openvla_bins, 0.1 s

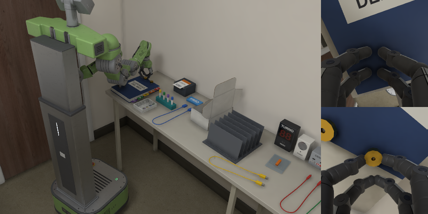R -108 -233 2436, 0 77 64, -97 -15 18, 17, tips 18 -18 145, 18 16 146, -18 4 146, -18 -5 145. L -279 -158 2313, 10 80 59, 38 52 -76, 8, tips 18 12 147, 18 -12 147, -18 -12 146, -18 12 146. Base. Camera 1198, 2 -83 -55

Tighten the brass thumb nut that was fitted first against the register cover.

130 128 128 128 148 141 5 128 128 128 128 128 128 128 128 128 128 128 128 128 128 128 128 128 128 17 128 128 128 128 128 128 128 128 128 128 128 128 128 128 128
